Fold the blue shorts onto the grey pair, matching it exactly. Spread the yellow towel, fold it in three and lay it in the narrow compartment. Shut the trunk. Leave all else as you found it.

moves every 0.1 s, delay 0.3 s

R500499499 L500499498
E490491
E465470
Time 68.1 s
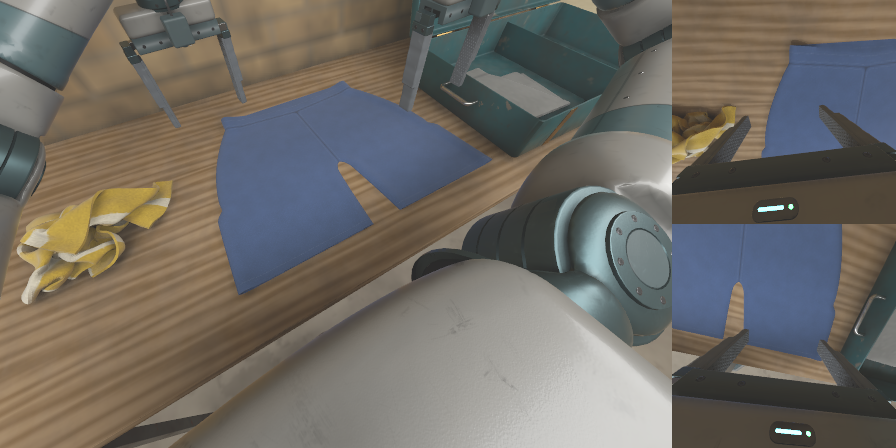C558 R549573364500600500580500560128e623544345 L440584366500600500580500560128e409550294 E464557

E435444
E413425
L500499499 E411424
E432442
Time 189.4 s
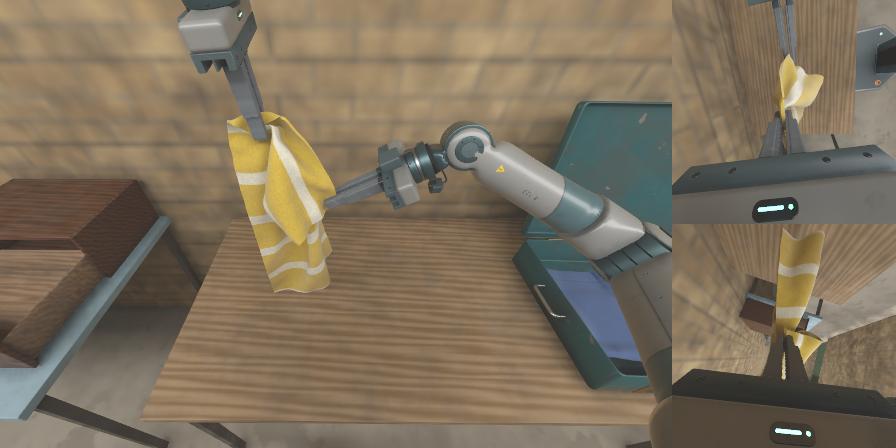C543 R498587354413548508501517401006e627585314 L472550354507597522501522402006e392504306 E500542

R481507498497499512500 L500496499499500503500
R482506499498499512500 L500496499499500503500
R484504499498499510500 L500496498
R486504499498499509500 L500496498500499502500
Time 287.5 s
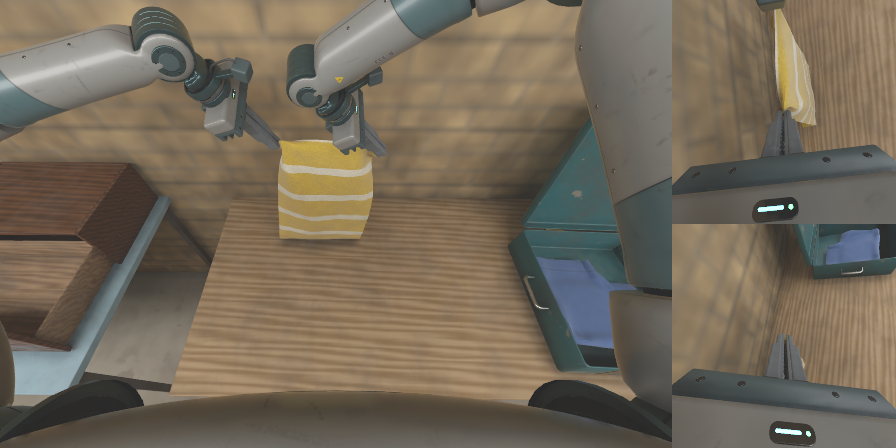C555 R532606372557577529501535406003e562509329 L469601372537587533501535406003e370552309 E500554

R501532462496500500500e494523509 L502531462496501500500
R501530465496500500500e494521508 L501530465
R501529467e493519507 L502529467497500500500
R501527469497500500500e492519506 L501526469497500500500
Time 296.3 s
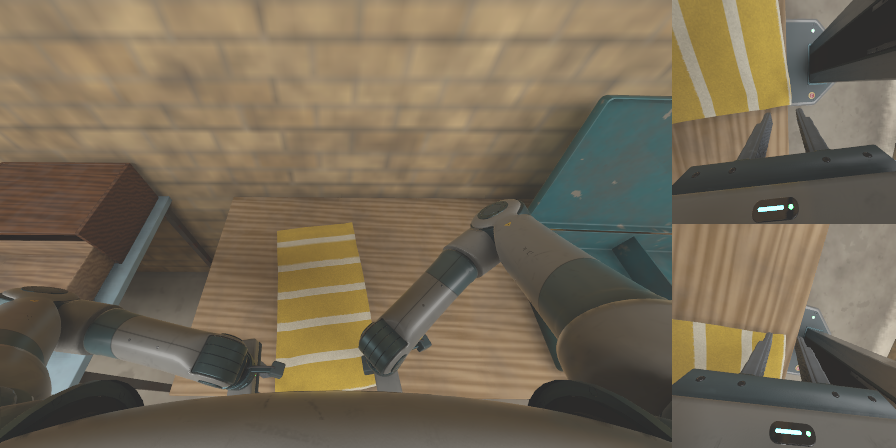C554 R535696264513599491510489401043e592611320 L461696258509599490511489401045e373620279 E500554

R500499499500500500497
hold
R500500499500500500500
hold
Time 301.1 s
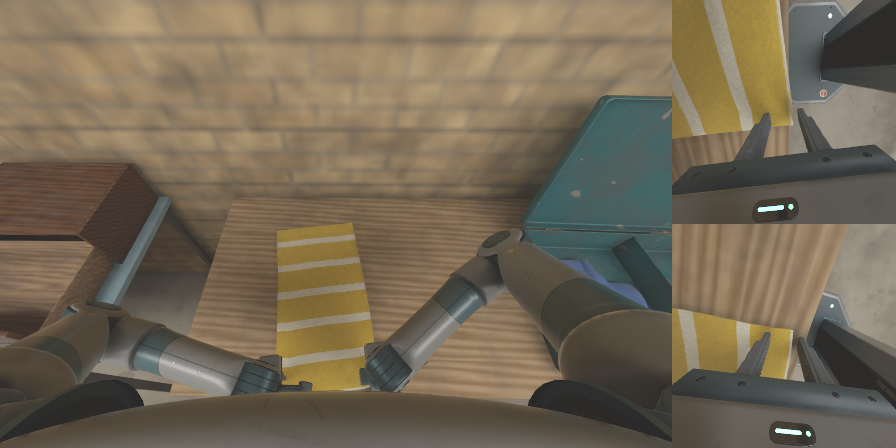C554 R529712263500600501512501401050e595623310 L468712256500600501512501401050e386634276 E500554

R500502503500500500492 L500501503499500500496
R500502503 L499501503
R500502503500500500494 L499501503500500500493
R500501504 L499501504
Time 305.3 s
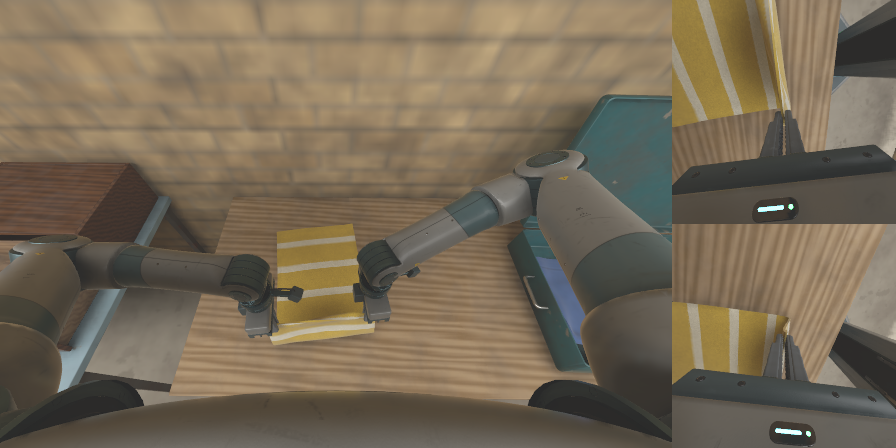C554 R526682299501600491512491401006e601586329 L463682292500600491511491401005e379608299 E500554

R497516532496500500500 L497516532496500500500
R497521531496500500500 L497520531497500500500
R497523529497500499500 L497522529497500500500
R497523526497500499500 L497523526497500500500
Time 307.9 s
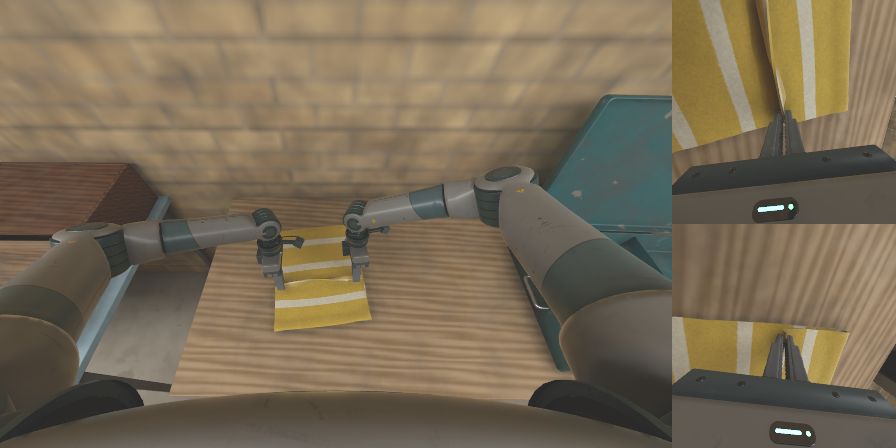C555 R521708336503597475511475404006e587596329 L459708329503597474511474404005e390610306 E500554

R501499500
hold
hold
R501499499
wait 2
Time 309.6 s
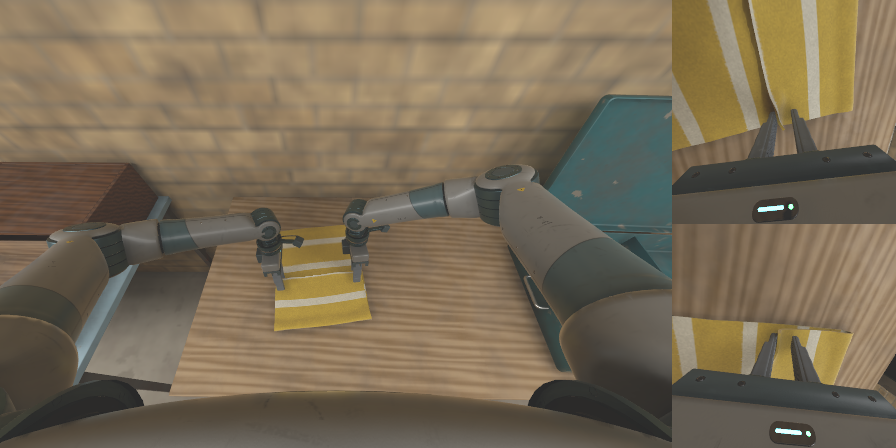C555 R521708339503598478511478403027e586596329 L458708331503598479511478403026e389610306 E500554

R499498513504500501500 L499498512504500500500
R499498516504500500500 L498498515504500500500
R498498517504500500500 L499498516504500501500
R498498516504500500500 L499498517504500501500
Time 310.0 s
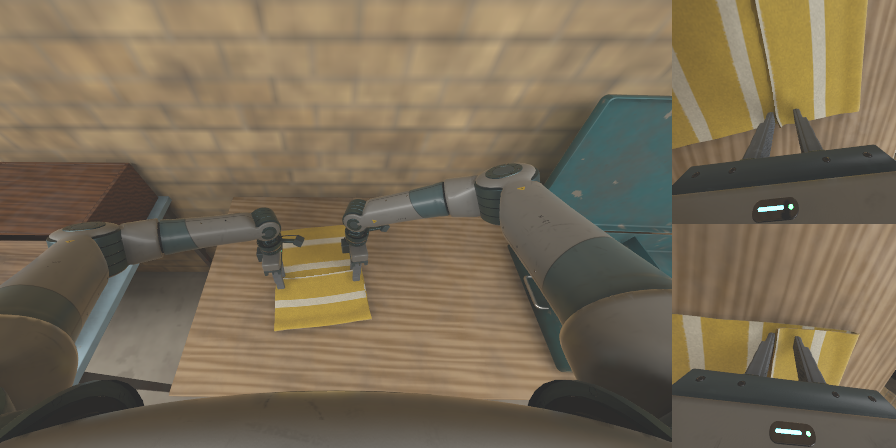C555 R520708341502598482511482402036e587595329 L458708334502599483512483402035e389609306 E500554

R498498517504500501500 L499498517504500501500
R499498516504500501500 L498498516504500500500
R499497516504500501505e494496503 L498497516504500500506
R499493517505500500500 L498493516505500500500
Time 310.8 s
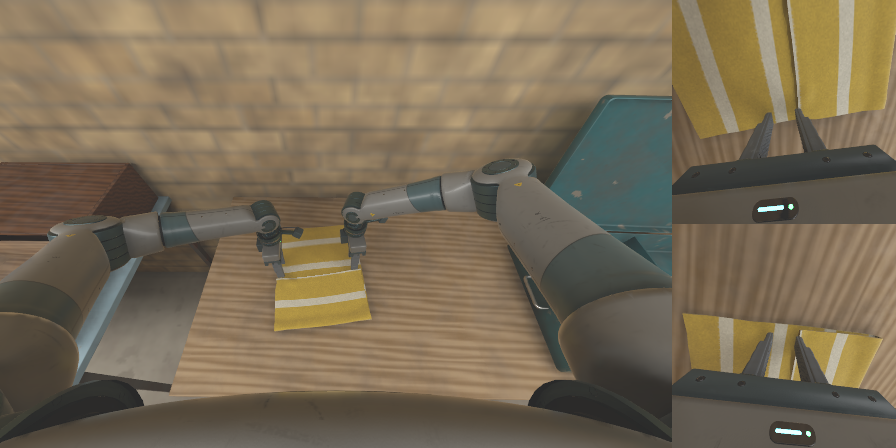C555 R519707353501600492511492401041e584592331 L457707346501600492512492401041e390607308 E500554

R498480518503500500505 L498480518503500501504
R498477522 L498476521
R497473526501500500507 L497473525501500500506
R497471529 L497471530
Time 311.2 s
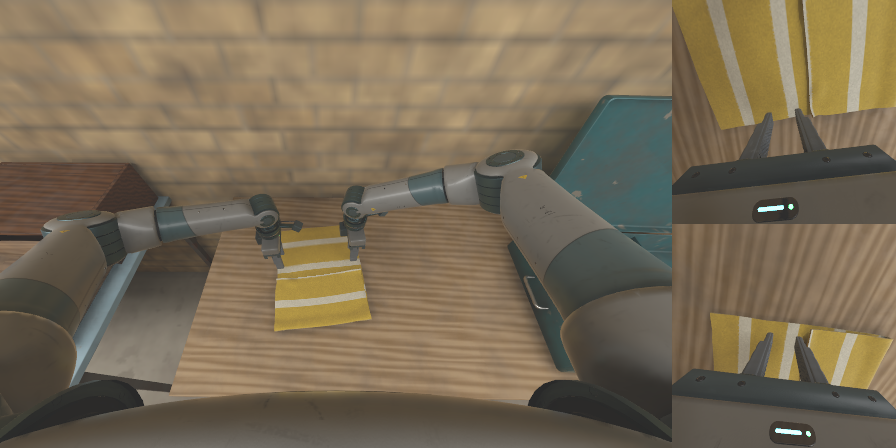C555 R518702359501600498512498401041e585589332 L456702351500600499512499401041e389605309 E500554

R497469533 L496469534
R496469535 L497469536
R496471537 L496470537
R496473537 L497473536
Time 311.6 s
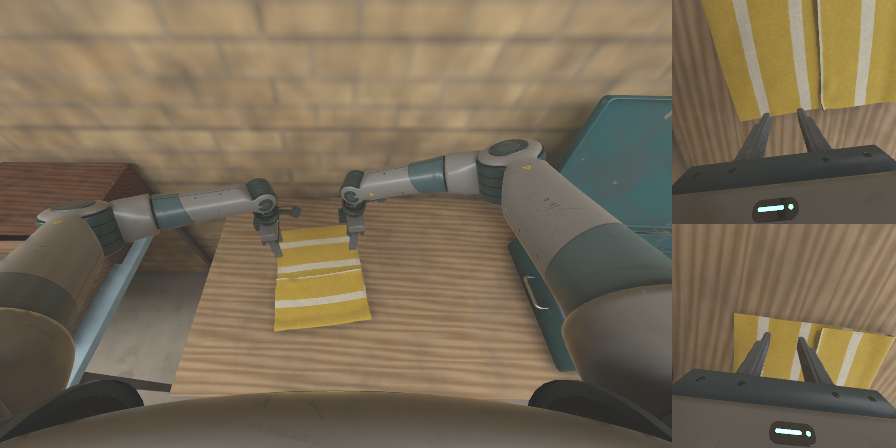C555 R517694367501600500512500401050e583584333 L455694360500600500512500401049e389600312 E500554

R496476535 L497475535e516484517
R497480531 L497479531
R498484525 L497483526
R499489516 L499489516
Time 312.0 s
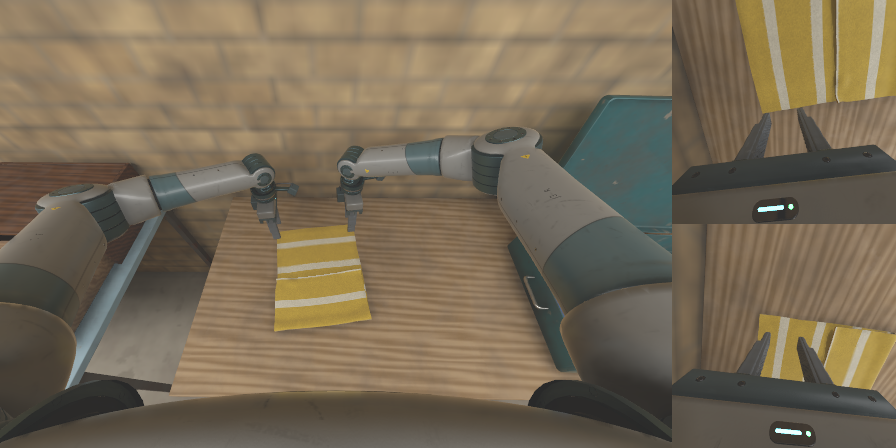C555 R516684379501600500512499401050e579580335 L454684372500600500512500401049e392595316 E500554

hold
hold
hold
L500499499
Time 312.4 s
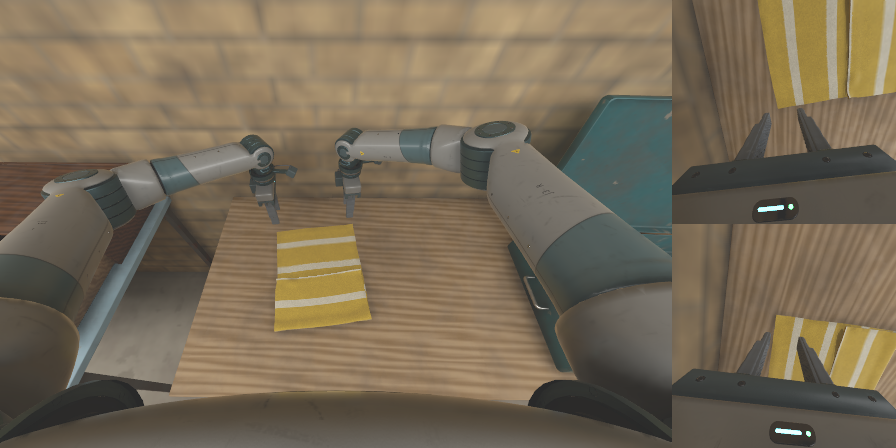C555 R515679389501600499512499401050e573578336 L453679381500600500512500401049e396591320 E500554

hold
R501501499 L500501499
R501507499e495510500 L501507499e504508502
R501516499e495519500 L501516499e505517502
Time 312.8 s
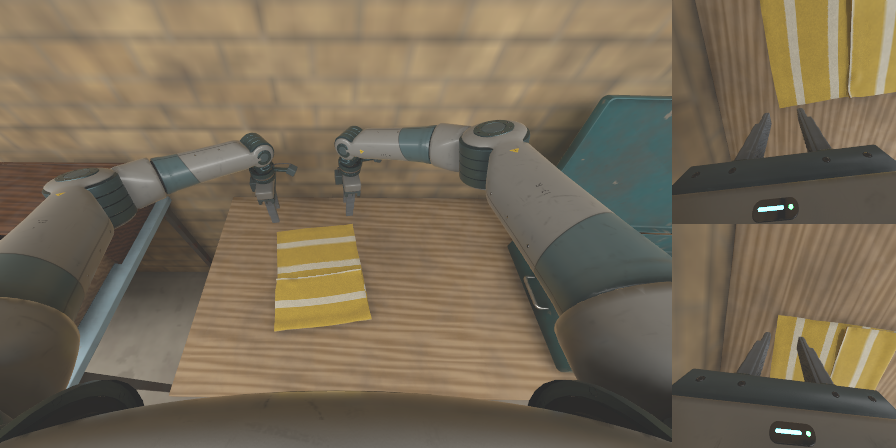C555 R515678389501600500512500401050e573578336 L453678382500600500512500401049e396591321 E500554

R500526499e494527500 L501525499e505525502
R500530499e494532499 L501530499e505530502
R501530499e495532499 L501529499e505530502
R501526499e496530499 L501527499500500500500e504529501
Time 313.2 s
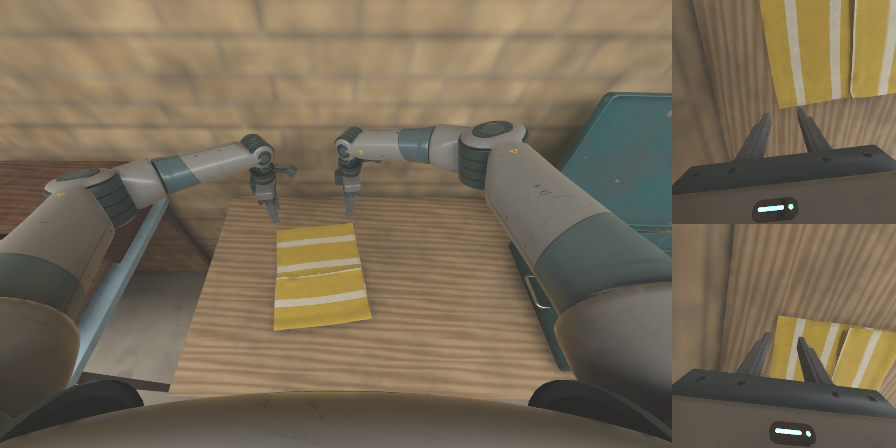C555 R515679390501600500512500401050e573578336 L452679382500600500512500401049e397591321 E500554

R501523499e497527500 L501523499e504526502
R501522498e497527500 L501522498e503526502
R501519498e498525501 L501519499e502524502
R501513499e498519500 L500512499e502518502
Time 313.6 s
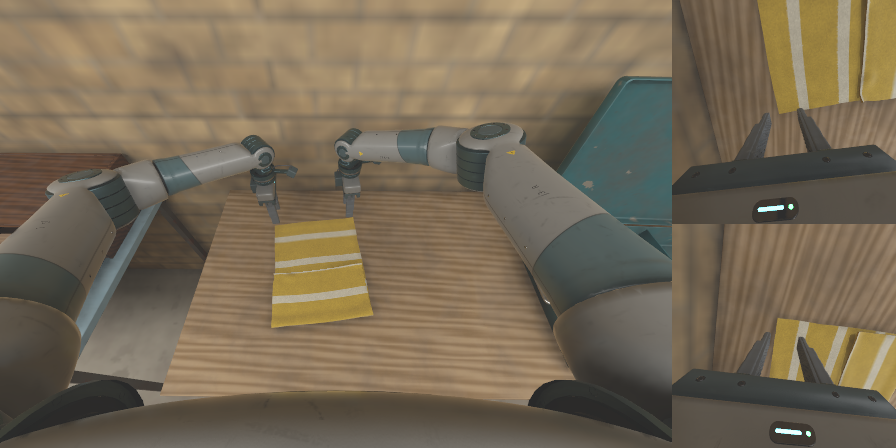C555 R515680390501600500512500401050e572578336 L453680382500600500512500401049e397590320 E500554

hold
hold
hold
hold
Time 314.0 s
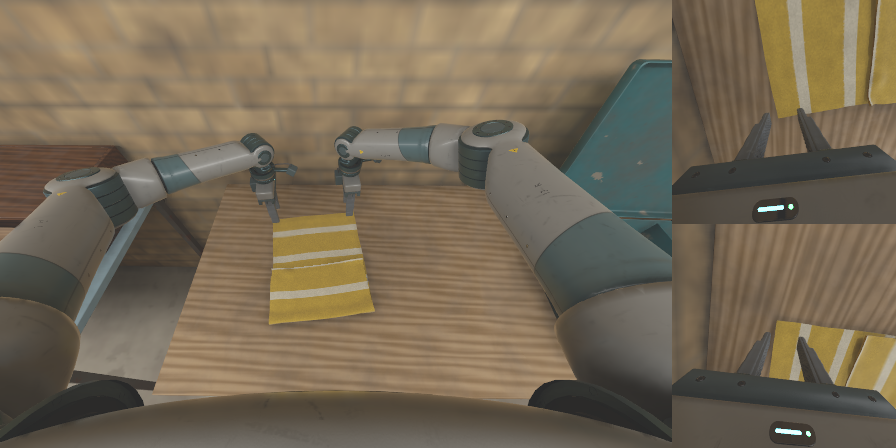C555 R515678390501600500511500401050e573578336 L453678382500600500512500401049e396590321 E500554

hold
hold
R501502500 L501502500
R501505502 L501505502
R500509504 L501509504
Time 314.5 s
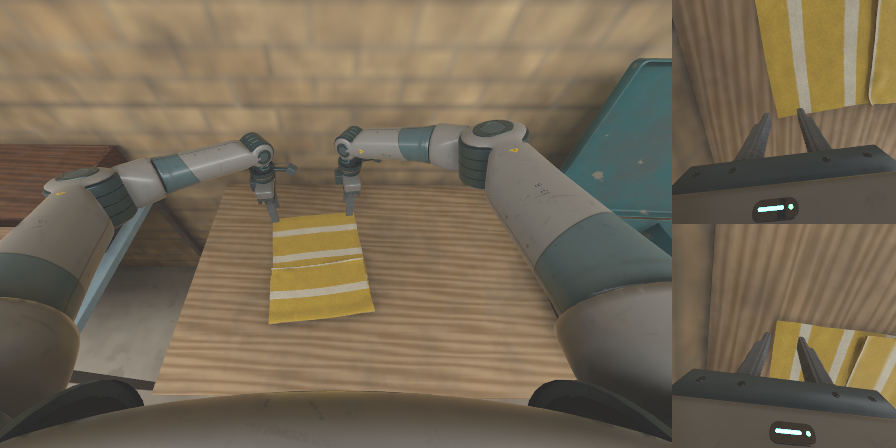C555 R515679390501600500512500401050e573578336 L452678382500600500512500401049e396590321 E500554

R500511506500500501500 L501512505
R500514505 L500515504
R500515503 L500517502
R500516500 L500517500
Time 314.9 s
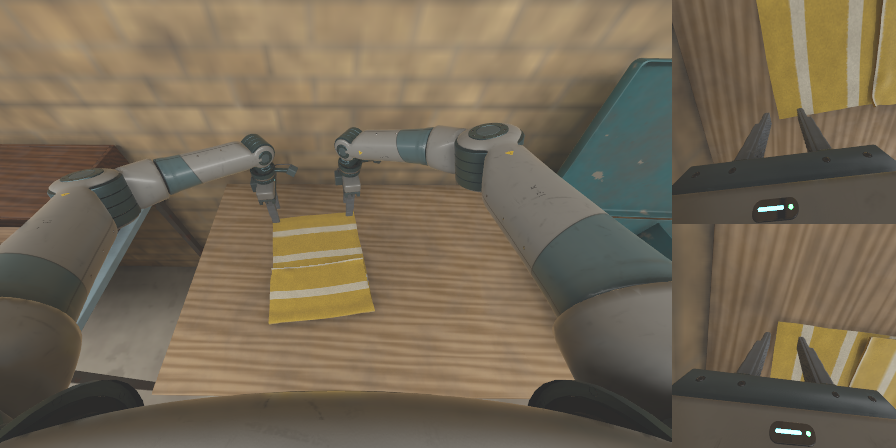C555 R515681391501600500512500401050e572579336 L453680383500600500512500401049e397591321 E500554

R500515499 L501515499
R501513499 L501513500
R501511499 L501510499
L500507499
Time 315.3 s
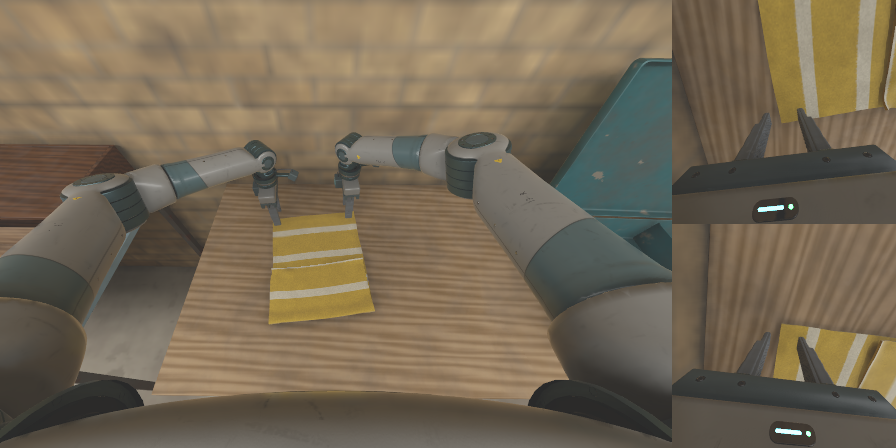C555 R514687392500600499512499401050e568584335 L452687384500600500512500401049e400595321 E500554

hold
hold
hold
hold
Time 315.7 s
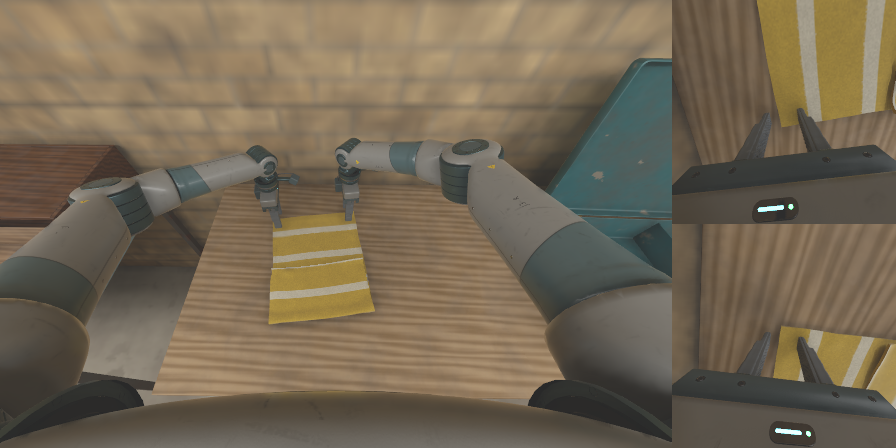C555 R514690392500600499511499401050e567586335 L452690384500600500512500401049e401596321 E500554

hold
R501500499
R501501499 L501500499
R501502498 L501501499
R500503498 L501502499
R500503498 L501502499
R501503499 L501502499
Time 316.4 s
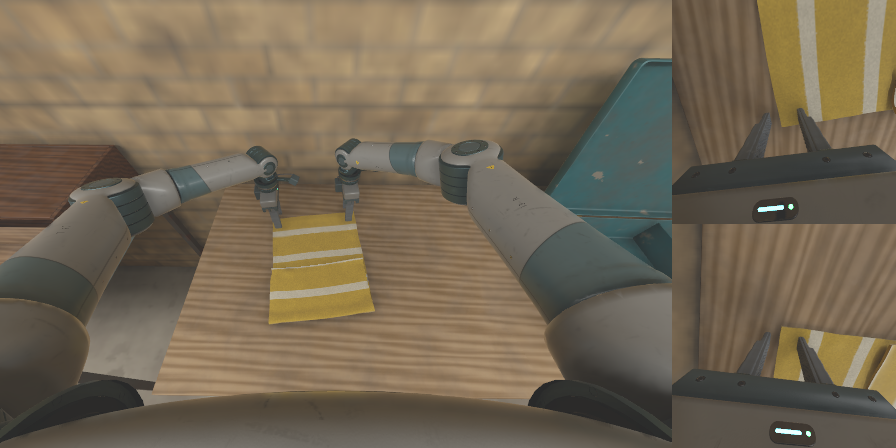C555 R514690392500600500511500401050e567586335 L452690385500600500512500401049e401597321 E500554

R501503499 L501502499
L501502499
hold
hold
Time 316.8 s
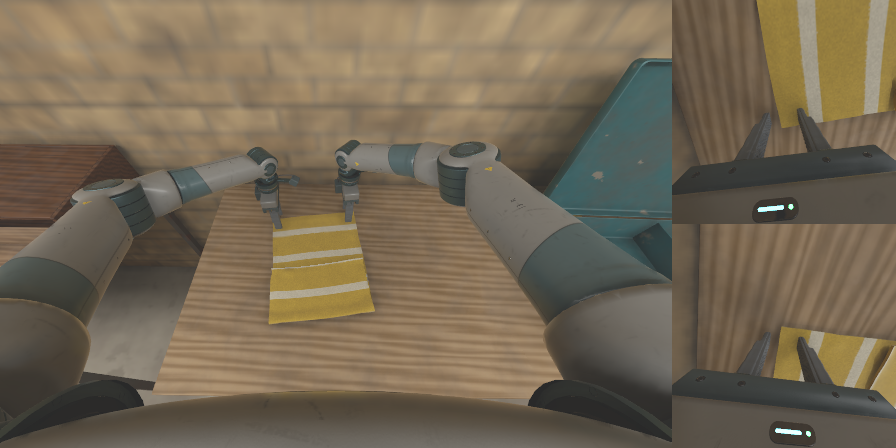C555 R514691392500600500512500401050e566587334 L452691385500600500512500401049e402597321 E500554

hold
hold
R501502498501500500495 L501502498500500500496
R501502497
R501501496501500500492 L501501497500500500494
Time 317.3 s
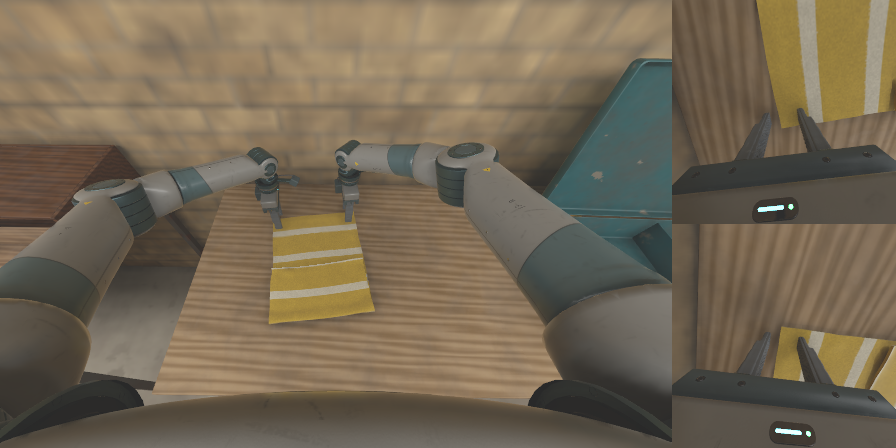C555 R514691393500600499512499401050e565588335 L452691385500600500512500401049e402597321 E500554

R501502496 L501501496
R501502496500500500495 L501501496501500500496
R501502495 L501502495
R502502495500500500494 L500502495500500500493
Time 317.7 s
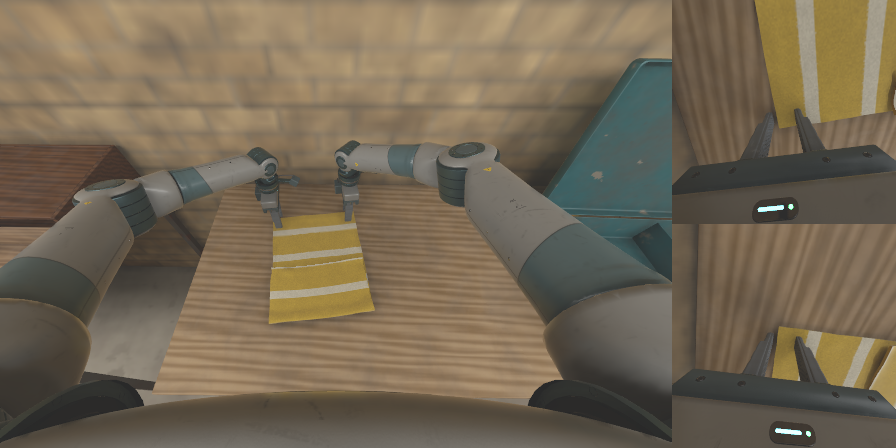C554 R514691392500600500512500401040e566587335 L453691385500600500512500401039e402597321 E500554

R502502494 L500501495
R502502495500500500495 L500502495500500500495
R502502495 L501502495
R502502495500500500495 L500502495500500500495
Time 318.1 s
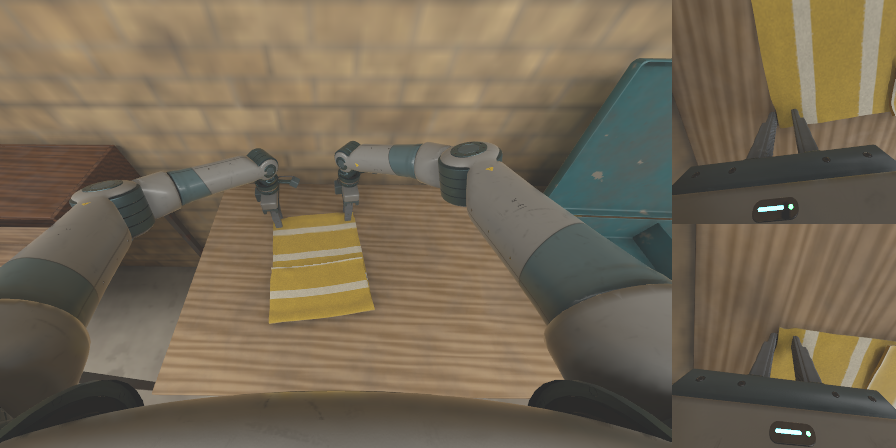C555 R514691391500600500512500401029e567587335 L453691384500600500512500401028e401597321 E500554

R502502494 L500502495
R502503495500501500495 L500502495500500500495
R502503495 L501502494
R502502495500500500496 L501502495500500501496
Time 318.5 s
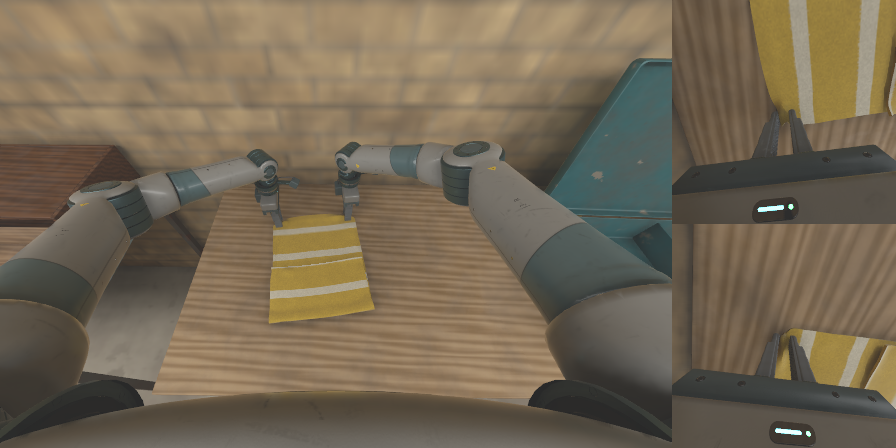C555 R514691390500600500512500401019e568587335 L453691383500600500512500401018e400598320 E500554

R502502494 L501502495
R502503495500500500497 L501502495500500500497
R502503494 L501502494500500500500
R502502494
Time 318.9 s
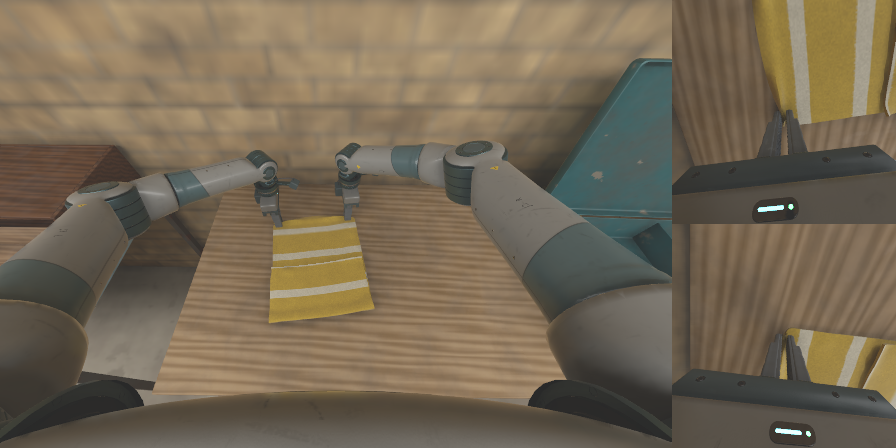C554 R514691389500600500511500401010e569587335 L453691382500600500512500401010e400598320 E500554

R502502494 L500502494
R502502495
R502502496500500500490 L500502495
hold
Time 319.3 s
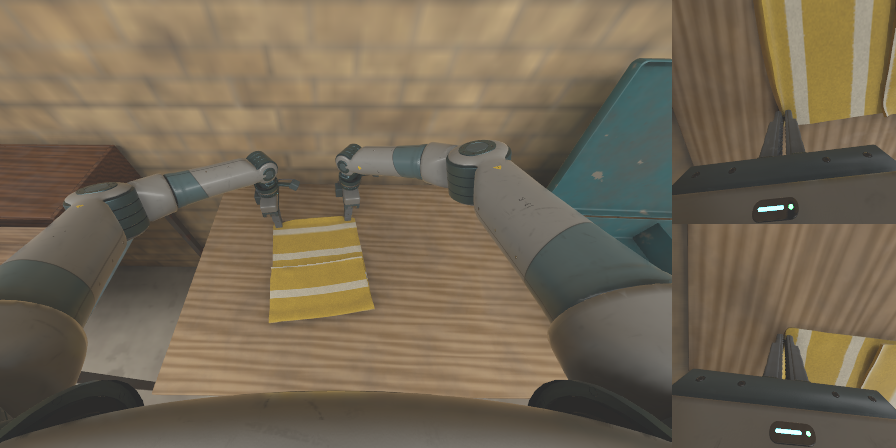C555 R515691388500600500512500401006e571586335 L453691381500600501512501401006e399598319 E500554

hold
hold
hold
R502498496 L500498497
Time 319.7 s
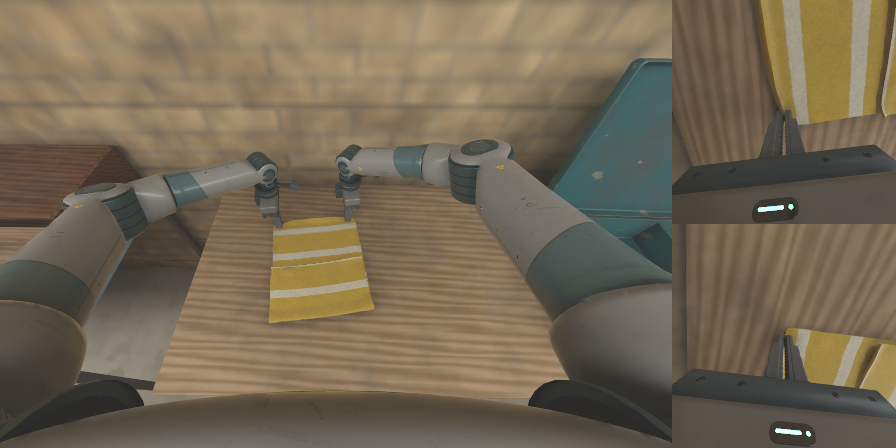C555 R515691388499600500512500401005e571586335 L453691380500600501512501401006e399598319 E500554

R502494495 L500494496
R503489494 L500489495
R503485494 L501484494499500500500
R502482493 L501481493
R502481491499500499500 L502481492
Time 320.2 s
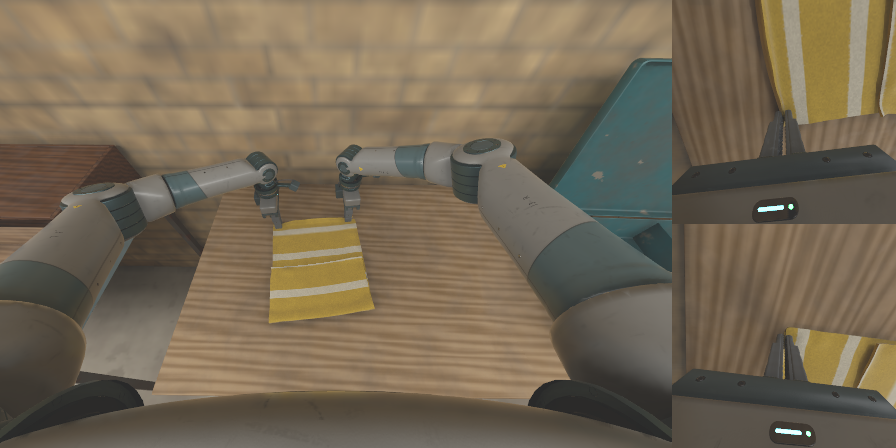C555 R515690386500600500512500401004e573585335 L453690379500600500511500401006e398597318 E500554

R502480490 L501481491
R502480489 L501480489
R502480486 L501479486
R503479483 L502479483
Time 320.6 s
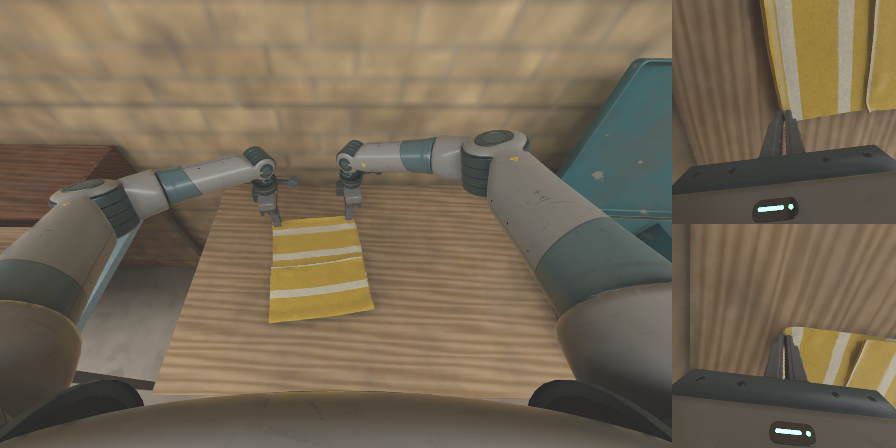C555 R515685384500600500512500401004e575582335 L453685377500600500511500401006e396595318 E500554

R503478480 L503478481
R503478478 L503478479
R503479476 L504478477
R504479476500500500500 L504479475
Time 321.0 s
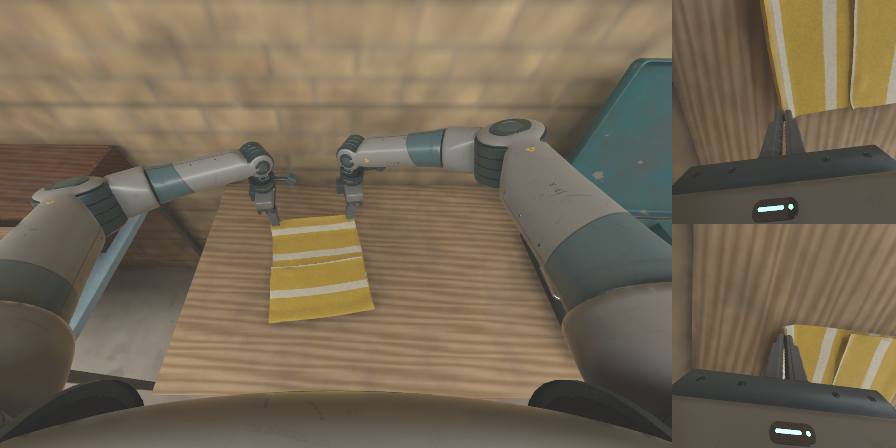C555 R516678380501600500511500401004e580577336 L454678373500600500511500401006e392593317 E500554

R504480473501500500500 L503480473500500501500
R504479473502500501500 L504480472501500501500
R504480470502500501500 L504481470502500501500e488492495
R504482469502500501500 L504482469503500501500
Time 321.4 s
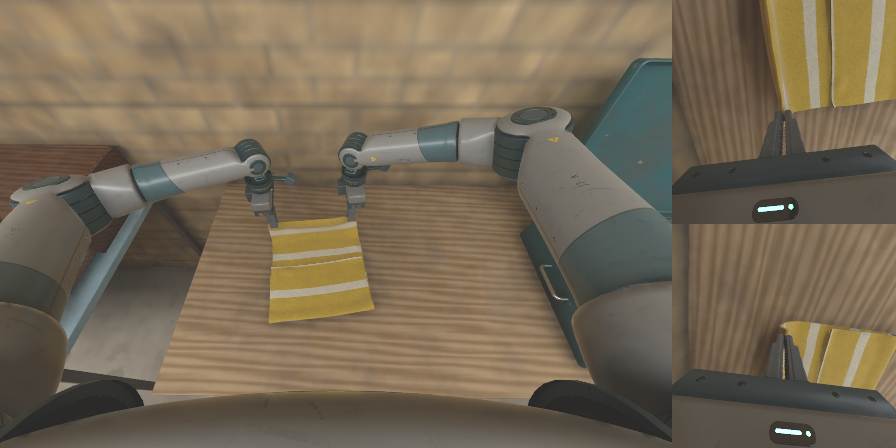C555 R517671372501600501511500401004e587570336 L455670364500600500512500401006e387589315 E500554

R504485467503500500500 L504485468503500500500
R504488467503500500500 L504487467503500500500
R504490465504500500500e513491497 L504490465503500500500
R505492465504500500500e511494497 L504492464504500501500
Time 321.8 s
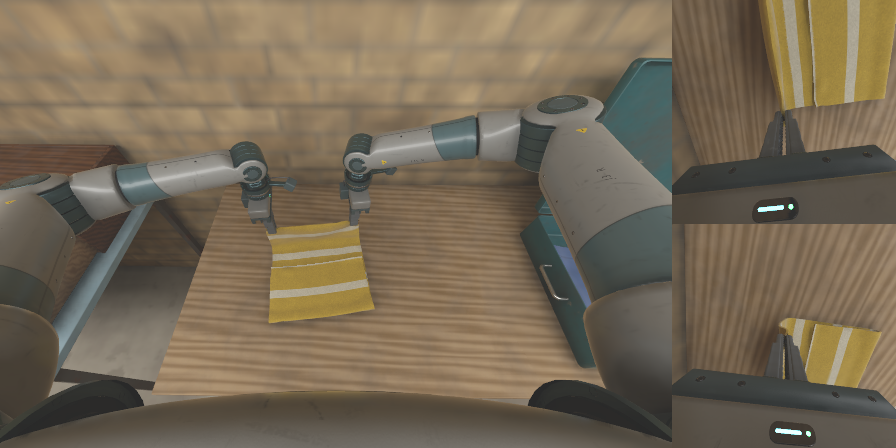C555 R518664362499600504511504401004e594566335 L456664355499600504512504401006e382587313 E500554

R505494463504500501500e510495497 L505495464504500501500
R505497463504500501500 L505497464504500501500
R505501464504500501500 L504501464504500501500
R504505465504500500500 L504505465504500501500
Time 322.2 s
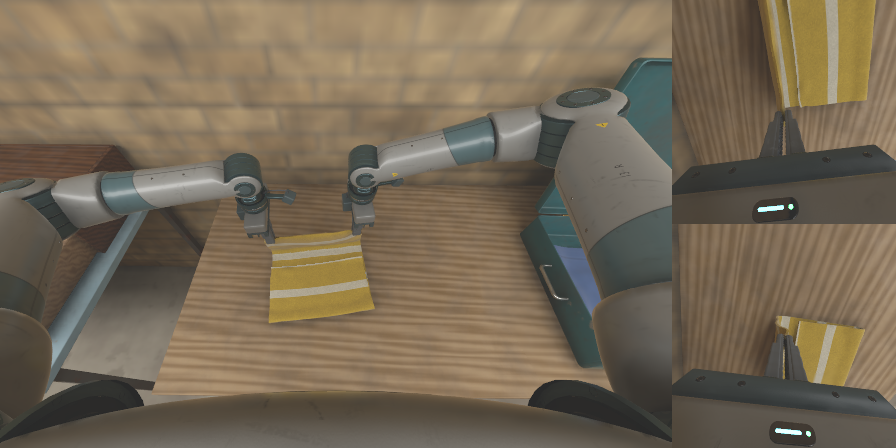C555 R519662351499600509511509401004e598563334 L457662343499600509512509401006e378587310 E500554

R504508466505500500500 L504508466505500500500
R504511467505500500500 L504511467505500500500
R504513468505500501500 L504513468504500500500
R504515470504500501500 L504515470503500501500
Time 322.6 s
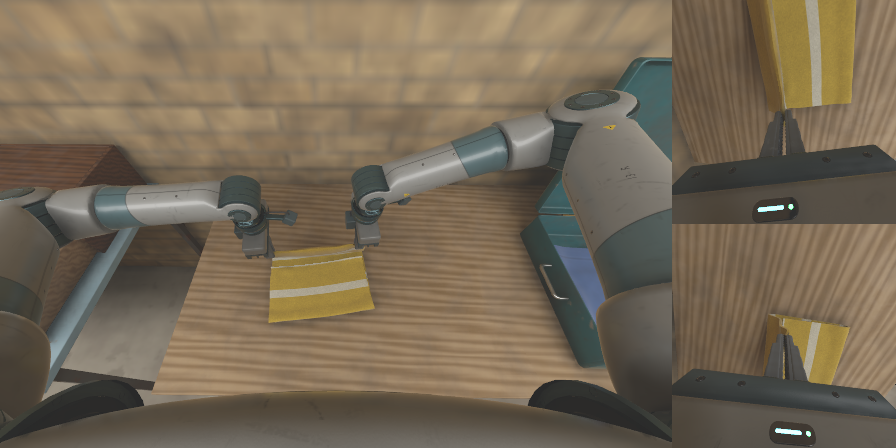C555 R520662340499599513511513401004e600564333 L458662333498599513512513402006e377589308 E500554

R504517472503500501500 L504517472503500501500
R504518474503500500500e497519498 L504518473503500501500
R503519475503500500500 L504519475503500501490
R503519476503500500500 L503519476503500501500
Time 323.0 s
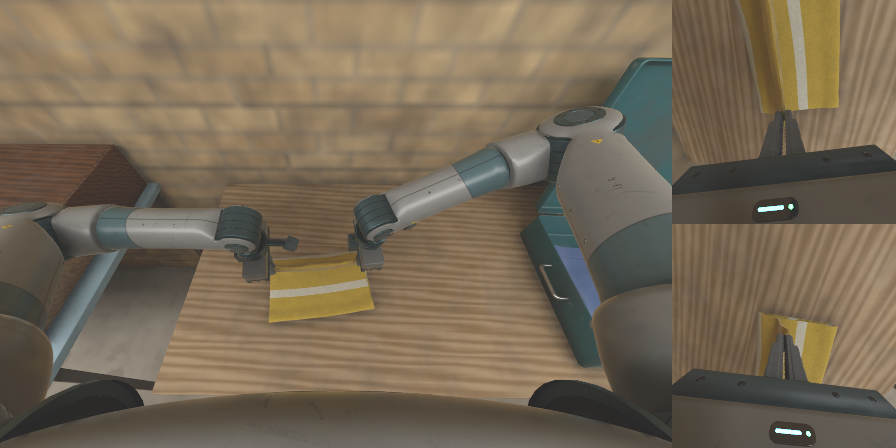C554 R522667330498598518511518402004e601570332 L460667323498598518512518402006e377595305 E500554

R503519478503500500500 L502518478503500500500
R503518480503500500500 L502517480503500500500e502514492
R502517481 L502517481
R502516482502500500500 L502517483502500500500
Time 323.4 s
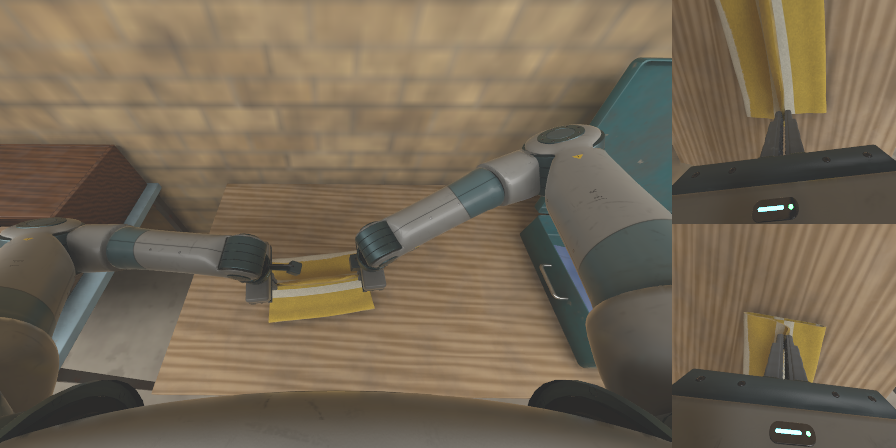C554 R523674322498598521511521403004e600577331 L461674315497598521511521403004e379602303 E500554

R502516484502500500500 L502516484502500500500
R502515486502500500500 L502515486
R502514488 L502513487502500501500
R502513488 L502513488
